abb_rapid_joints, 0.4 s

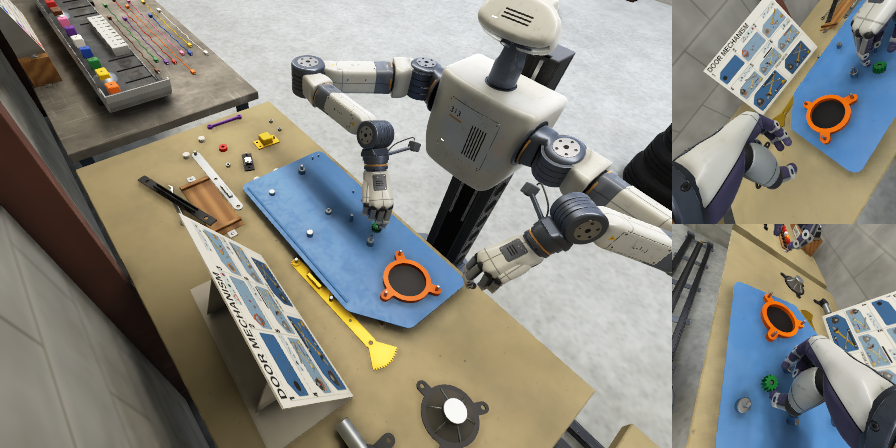R joints 90 38 -88 127 71 -59 34, 418 -1 75, 0 0 -100, 51 86 0, 23, tips 15 20 124, 15 73 125, 6 44 74, -10 40 66, -21 39 59. L joints 73 87 -52 131 91 -72 21, 419 300 163, 0 0 -100, -91 42 0, 27, tips 15 -26 124, 24 -67 126, 6 -67 125, -10 -40 66, -21 -39 59. Torso joints 612. Base. Camera 946 403 826, -43 -47 -77, -78 62 6
T_ROB_R: MoveAbsJ [89.8,38.0,-88.4,126.6,70.7,-59.3,34.5], vmax, fine, tool0;
T_ROB_R: g_MoveTo 23.2;
T_ROB_R: Set_thumb [14.9,20.4,124.3];
T_ROB_R: Set_index [15.1,73.4,125.5];
T_ROB_R: Set_middle [6.5,43.7,73.9];
T_ROB_R: Set_ring [-10.0,40.3,66.1];
T_ROB_R: Set_little [-21.1,39.4,59.2];
T_ROB_L: MoveAbsJ [73.3,87.3,-52.4,131.4,90.7,-71.5,21.0], vmax, fine, tool0;
T_ROB_L: g_MoveTo 26.7;
T_ROB_L: Set_thumb [14.6,-25.7,124.3];
T_ROB_L: Set_index [23.6,-67.4,125.6];
T_ROB_L: Set_middle [6.2,-67.2,125.0];
T_ROB_L: Set_ring [-9.8,-40.0,66.0];
T_ROB_L: Set_little [-21.0,-38.9,59.4];
Set_torso [612.2];
Set_base [0.0,0.0,0.0];

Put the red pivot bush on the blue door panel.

T_ROB_R: MoveAbsJ [95.2,37.6,-83.4,125.3,80.1,-63.3,32.5], vmax, fine, tool0;
T_ROB_R: g_MoveTo 22.7;
T_ROB_R: Set_thumb [15.0,19.6,124.3];
T_ROB_R: Set_index [15.0,73.4,125.5];
T_ROB_R: Set_middle [6.4,43.8,73.5];
T_ROB_R: Set_ring [-10.0,40.3,65.8];
T_ROB_R: Set_little [-20.8,39.4,59.2];
T_ROB_L: MoveAbsJ [73.4,87.1,-52.4,131.3,90.7,-71.7,21.0], vmax, fine, tool0;
T_ROB_L: g_MoveTo 26.5;
T_ROB_L: Set_thumb [14.5,-25.8,124.3];
T_ROB_L: Set_index [24.0,-67.2,124.9];
T_ROB_L: Set_ring [-9.9,-40.0,65.9];
T_ROB_L: Set_little [-20.7,-38.8,59.5];
Set_base [0.0,-0.2,0.0];
